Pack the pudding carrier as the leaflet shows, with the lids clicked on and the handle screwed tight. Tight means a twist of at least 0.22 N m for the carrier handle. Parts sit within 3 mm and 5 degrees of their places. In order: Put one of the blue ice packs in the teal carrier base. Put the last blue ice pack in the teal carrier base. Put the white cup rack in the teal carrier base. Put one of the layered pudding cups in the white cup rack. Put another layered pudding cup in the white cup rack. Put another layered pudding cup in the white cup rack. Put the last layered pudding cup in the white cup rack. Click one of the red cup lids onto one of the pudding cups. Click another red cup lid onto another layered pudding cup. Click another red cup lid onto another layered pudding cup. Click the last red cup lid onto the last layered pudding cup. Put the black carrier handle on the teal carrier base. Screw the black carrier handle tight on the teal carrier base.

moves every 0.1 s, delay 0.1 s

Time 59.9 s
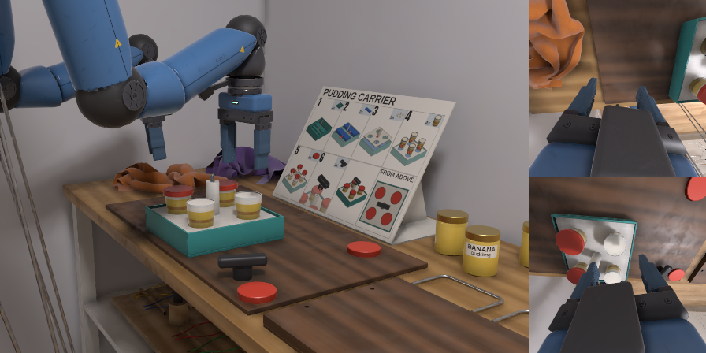C513 R499562531499600500573501431073e452521471 L443570596512599503528499404072e377526542

R548503483
R549505483
R549508483
R547512483
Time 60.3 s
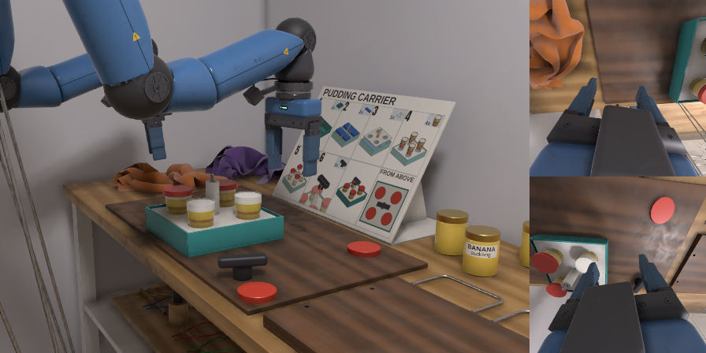C513 R521564524499600500573501431073e462518473 L442570596512599503528499404072e377526542

R545516484
R543521485
R537527487
R529531490
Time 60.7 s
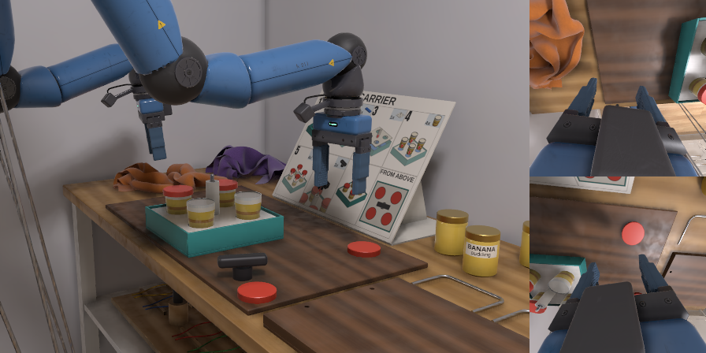C513 R541572517499600500573501431073e475512474 L443570596512599503528499404072e377526542

R517530494
R508525498
R503517500
R501509500
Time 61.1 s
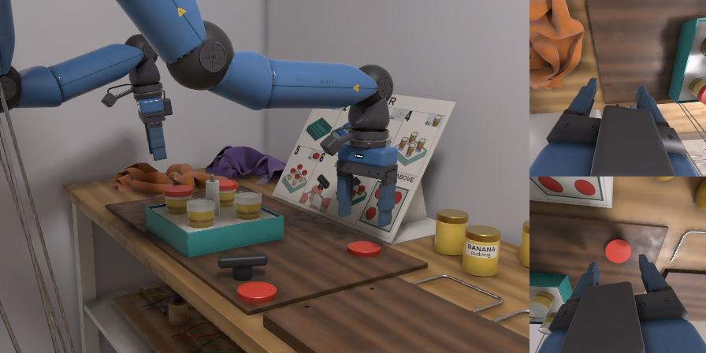C513 R548584514499600500573500431073e480508476 L443570596512599503528500404072e377526542

R499504500
hold
hold
hold
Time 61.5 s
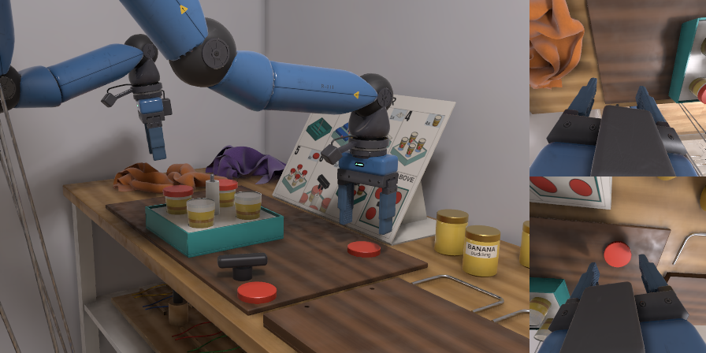C513 R548586514500600500573500431073e480508476 L442570596512599503528499404072e377526542

R500508500
R499516500
R499520500
R500520500
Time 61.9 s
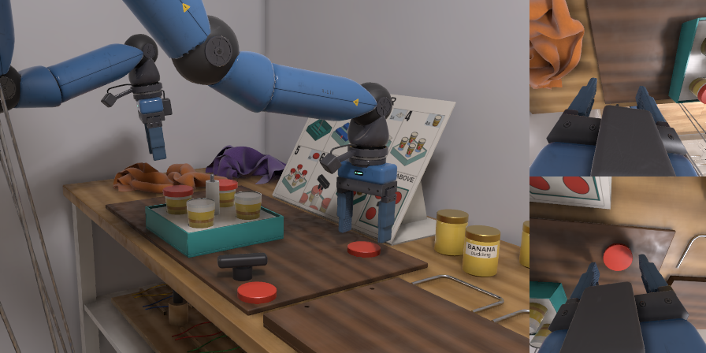C513 R547592514500600500573500431073e482507477 L442570596512599503528499404072e377526542

R500514500
R500507500500501500480
R500503500
R500502500
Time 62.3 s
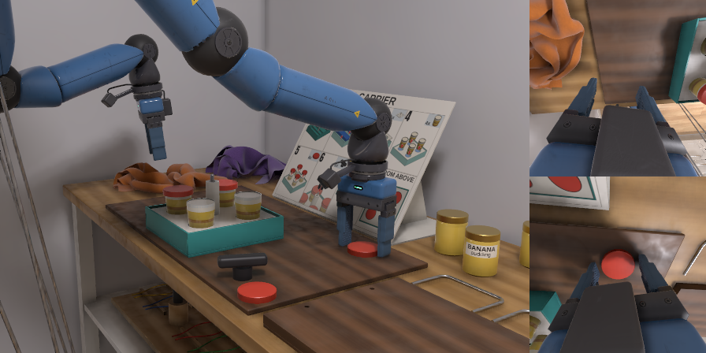C513 R548597514500600500572500431066e484504478 L443570596512599503528499404072e377526542

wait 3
R500500500500500500495
hold
hold
R499489500
R497477502
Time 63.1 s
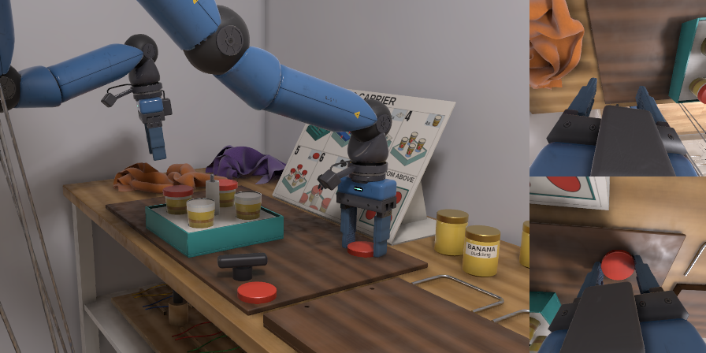C513 R548596514500600500572500431057e483505478 L442570596512599503528499404072e377526542

R487468505
R476462509
R466466513
R459474517
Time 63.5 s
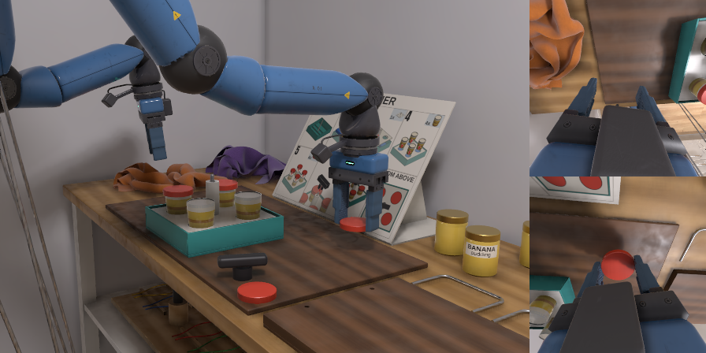C513 R541581517501600500572500431057e471514475 L443570596512599503528499404072e377526542

R456481519
R454486520
R453490520
R453493520
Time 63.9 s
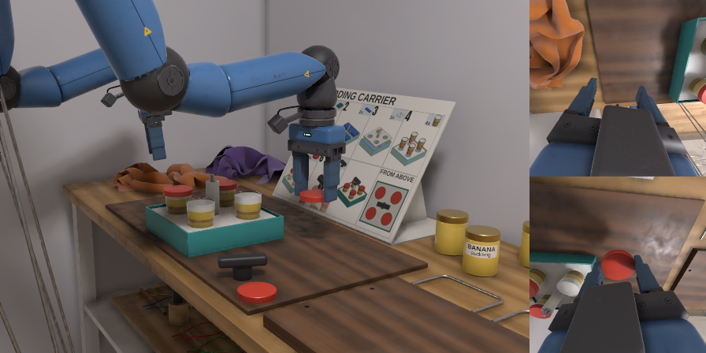C513 R521573526501600500572500431057e459519473 L442570596512599503528499404072e377526542

R454496519
R458498517
R466498514
R475499511
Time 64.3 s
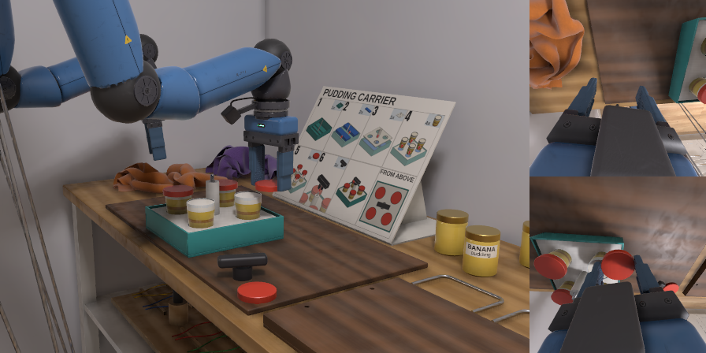C513 R504572533500600500572500431057e452521472 L442570596512599503528499404072e377526542

R484500507
R491500504
R496500502
hold
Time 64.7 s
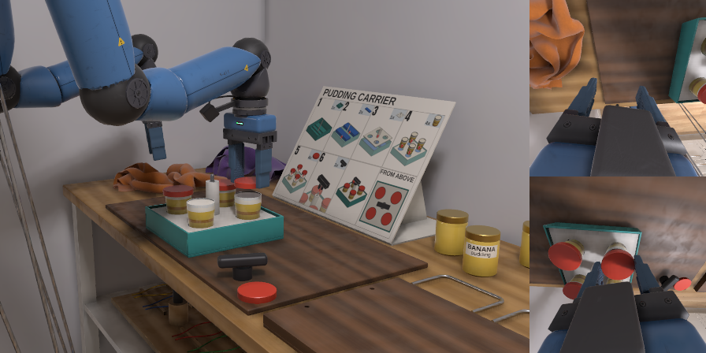C513 R496572537500600500572500431057e449522472 L443570596512599503528499404072e377526542

hold
R500507500500499500500
R500514499
R500514499
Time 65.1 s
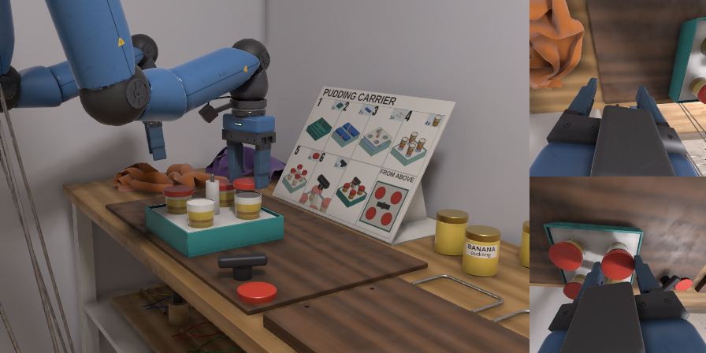C513 R495574537500600500573500431057e449522472 L442570596512599503528499404072e377526542

R500511500
R499508500
R500506500
R500499500
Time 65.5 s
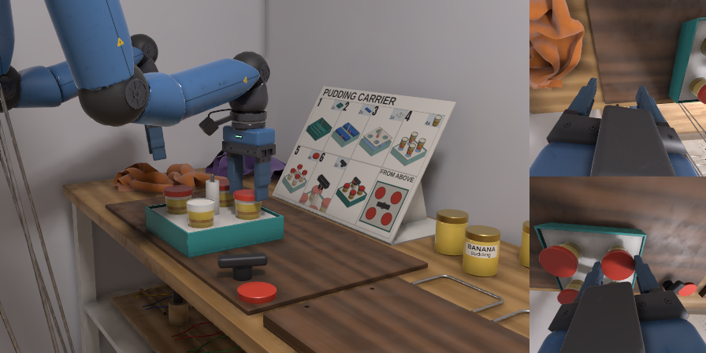C513 R495578537500600500573500431057e449522471 L442570596512599503528500404072e377526542

R500493500
R501491500
R500493500
hold
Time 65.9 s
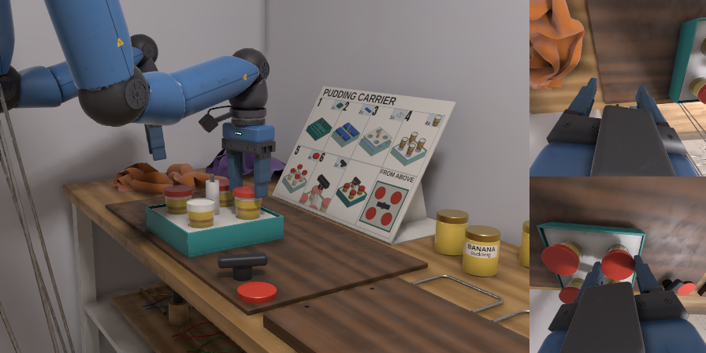C513 R495576536500600500573500431057e449522471 L443570596512599503528499404072e377526542

hold
R500499500
hold
hold
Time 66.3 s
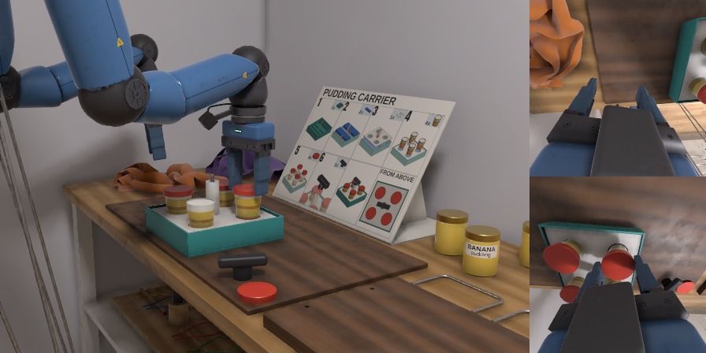C513 R495575536500600500573500431057e449522472 L442570596512599503528499404072e377526542

hold
R500504500
R499508500
R499507500
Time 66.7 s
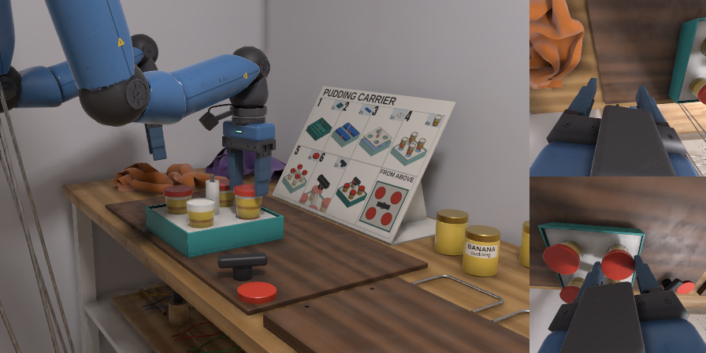C513 R495577537500600500573500431057e449522472 L443570596512599503528499404072e377526542

R500504500500500500515
R500502500
hold
hold
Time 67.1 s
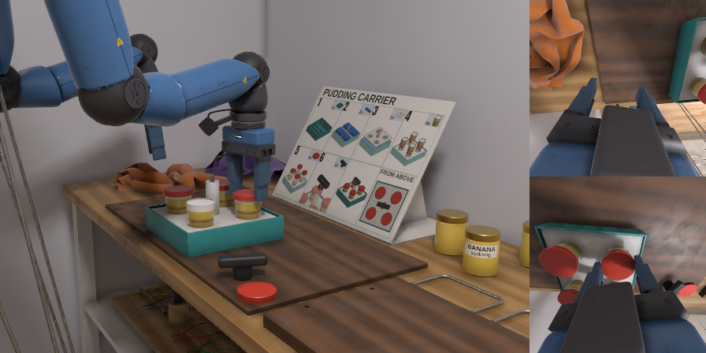C513 R495578537500600500573500431070e449522472 L442570596512599503528500404072e377526542

hold
hold
hold
hold
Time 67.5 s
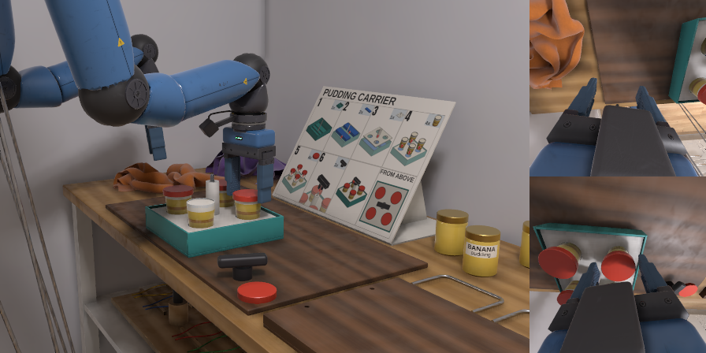C513 R495578537500600500573500431072e449522472 L443570596512599503528499404072e377526542

R500491496500499500500
R501483490500497500504
R502483475500494500500
R502488461500490500500
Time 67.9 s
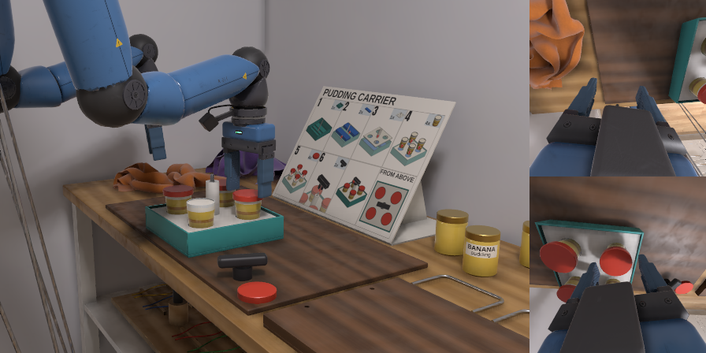C513 R496573533500600500575500434072e447523468 L443570596512599503528499404072e377526542

R503494452500487500500
R503499448499486500504
R503500447499486500497
R503500447500486500500
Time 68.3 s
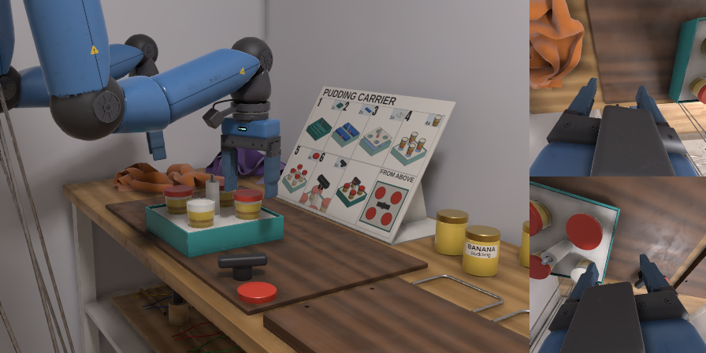C513 R497571512500600500587500450076e440526455 L442570596512599503528499404072e377526542

R503502447500486500500
R503503447499486499500
R503506448499486499500
R503510449499487500500
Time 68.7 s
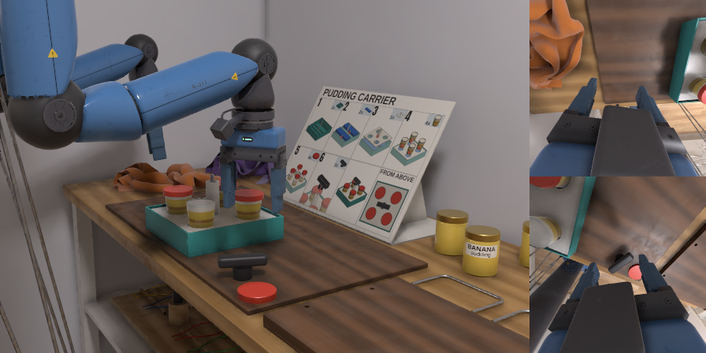C513 R498572489500600501595500470073e429526447 L443570596512599503528499404072e377526542

R503516453499488500500
R503521459499489500500
R502523472499492500500
R502522485499496499500
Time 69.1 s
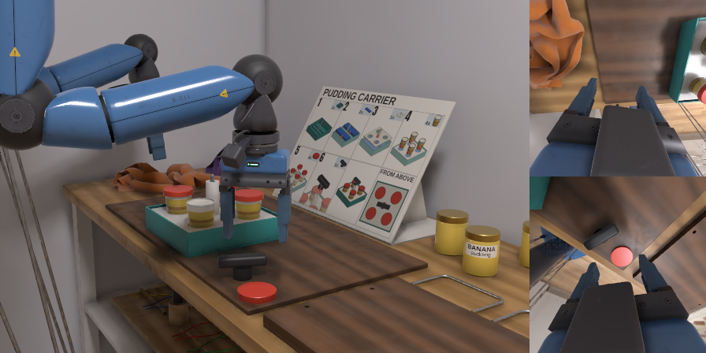C513 R500579469499600501599501487073e423525446 L442570596512599503528499404072e377526542

R501517493
R500511497
R499505499
hold
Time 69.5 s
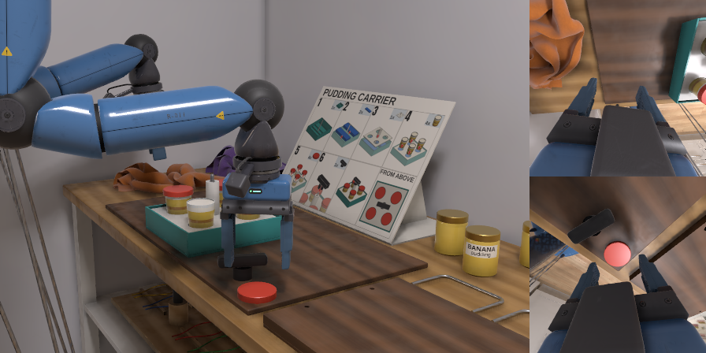C513 R500586467500600500599500489073e422525446 L443570596512599503528499404072e377526542

R500500500
hold
R500501500
R500507500
R500515500
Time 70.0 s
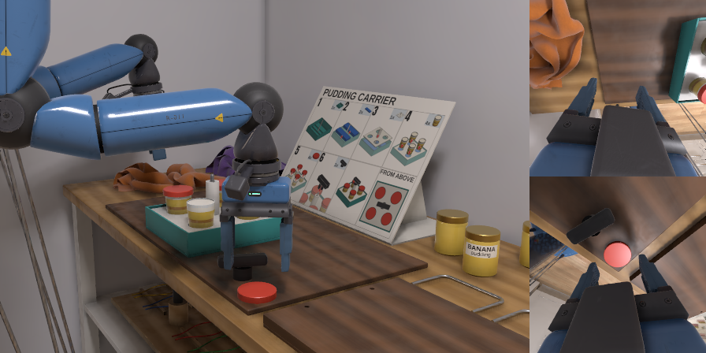C513 R500587467500600500599500489073e422525446 L442570596512599503528499404072e377526542

R500520500
R500520500
R500514500
R500508500500499500480
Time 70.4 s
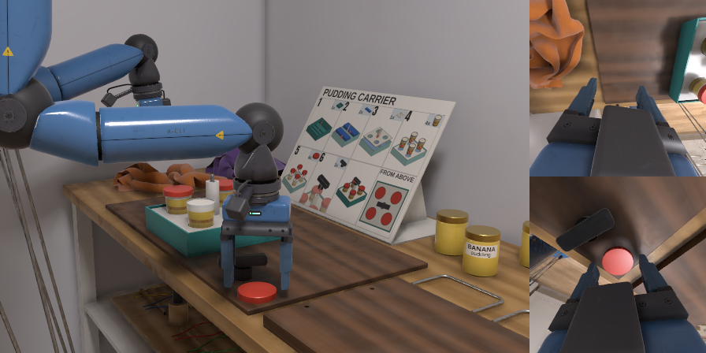C513 R500595467500600500599500489073e423526447 L442570596512599503528499404072e377526542

R500504500
hold
R500500500
hold
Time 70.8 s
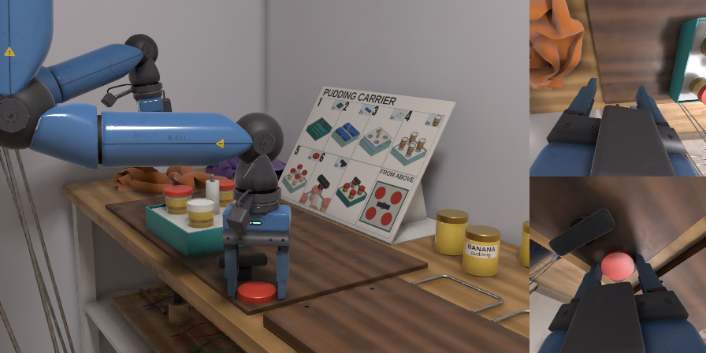C513 R500597467500600500599500490058e423526447 L442570596512599503528499404072e377526542

hold
R500500500500500500494
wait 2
R499487501
R498474504
R493466514
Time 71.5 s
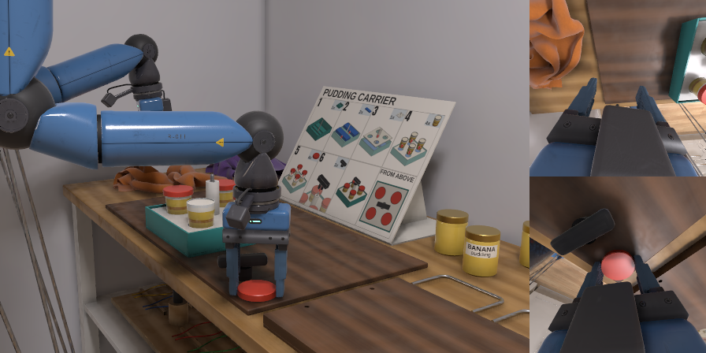C513 R500593467500600500599500490058e423525446 L443570596512599503528499404072e377526542

R488462526
R483467536
R480475543
R479482547
